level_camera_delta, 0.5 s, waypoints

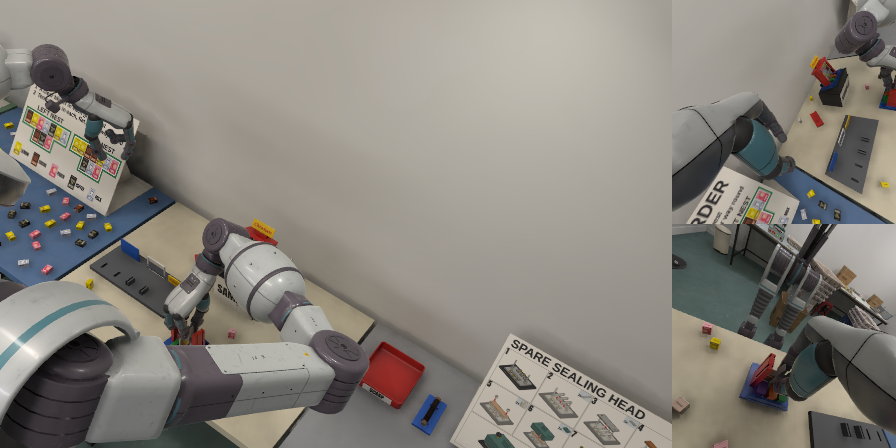R -159 1199 915, -3 100 -4, -70 -5 -71, 5, tips 21 35 154, 25 64 155, 9 56 81. L -396 955 1245, 0 100 0, -95 0 -30, 16, tips 22 -32 153, 23 -84 155, 9 -54 93. Base. Camera 1274, 11 66 75, 99 -17 0

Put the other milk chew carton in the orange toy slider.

R500500500500500500514t500492499i498517500m500499507 L500500500t500500500i500500500m500500500 B500500500
